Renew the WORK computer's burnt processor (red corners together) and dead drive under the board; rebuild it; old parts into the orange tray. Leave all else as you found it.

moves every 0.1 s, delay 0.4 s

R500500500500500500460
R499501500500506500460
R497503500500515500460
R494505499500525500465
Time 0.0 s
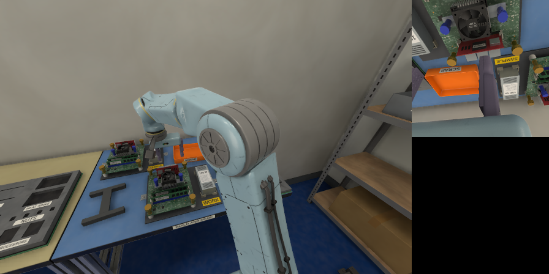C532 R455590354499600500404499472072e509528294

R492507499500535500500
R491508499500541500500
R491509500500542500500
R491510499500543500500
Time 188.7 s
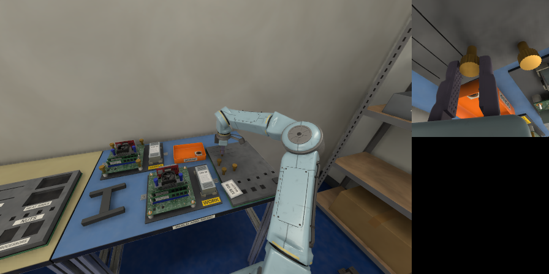C532 R518620400500600501491501400022e568559336

hold
R500501500500500500510
hold
hold
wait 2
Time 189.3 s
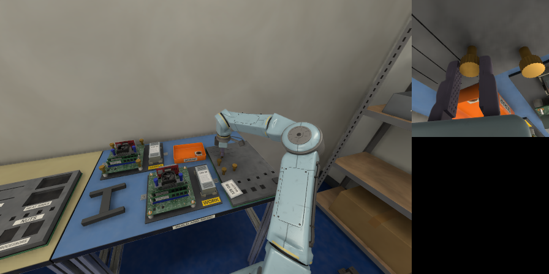C532 R518622400500600501491501400022e569560337

hold
R500498499
R500495497
R500488498
R498481499499502500532e497494496
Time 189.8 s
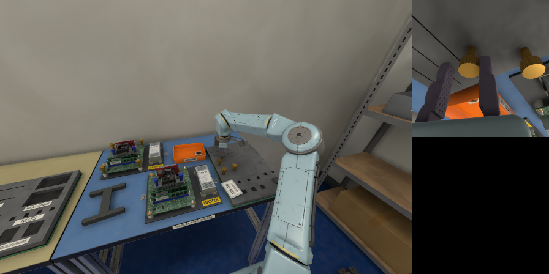C532 R518623400500600501491501400032e569560337

R491477495500510500500
R484477490500520500500
R474480483500533500500e472472484
R467486480500543500500e455462475
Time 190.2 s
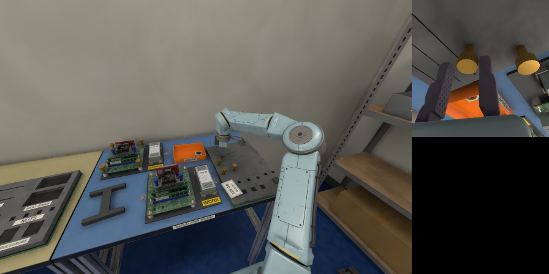C532 R518620400500600501491501400032e568558336

R462488477500546500500e446461471
R464490478500546500500e447468472
R465491479500546500500e458478477
R466492480500544500500e471488485
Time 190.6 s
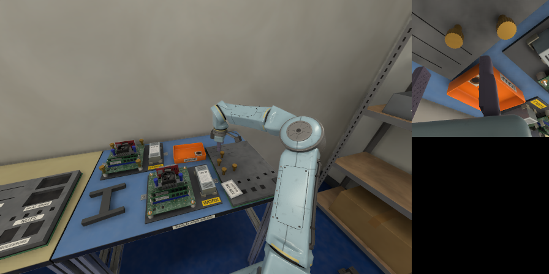C532 R511611395500600500462500408064e561551331

R467495480500543500500e477492489
R466496479500543500500
R466496479500543500500
R467497480500542500500
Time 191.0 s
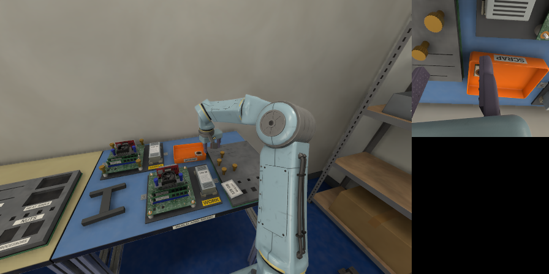C532 R495606385500600501411500455064e540537320

R467498480500542500500
R467500480500542500500
R469501481500541500500
R469503481500540501500e484500496
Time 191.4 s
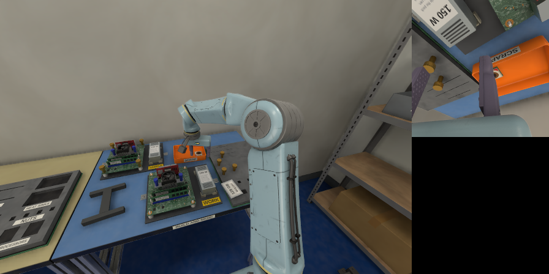C532 R480604376500600501402500519064e530533314

R469505482500539501500
R478509487500530500500
R487512492500517500500
R495510496500508500500
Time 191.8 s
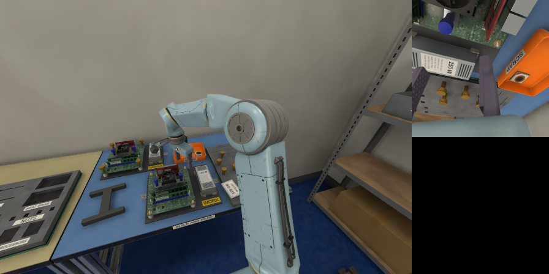C532 R466604367500600500432500573064e520532310

hold
hold
hold
R500507500
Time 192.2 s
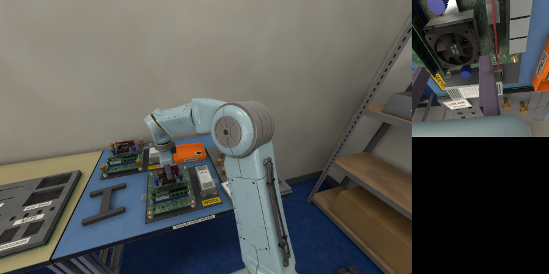C532 R456607361500600501470500595064e514533310

R499515500499499501500
R499517501
R500515500500500500500
R501513498
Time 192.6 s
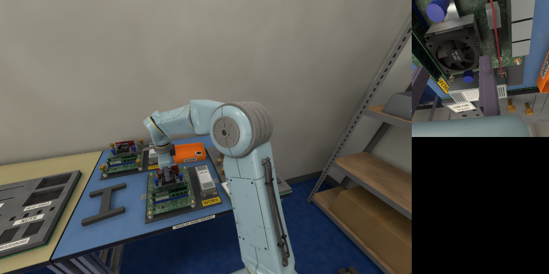C532 R456609361500600500473500596064e514533310

R501511498
hold
R500502499
hold
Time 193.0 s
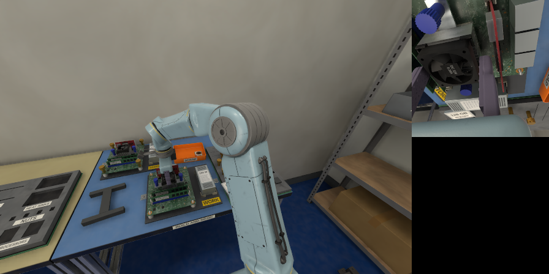C532 R456615361500600500472500596064e513534312

R500500500500500500460
R500500500500500500460
R500500500500500500460
R500500500500500500490
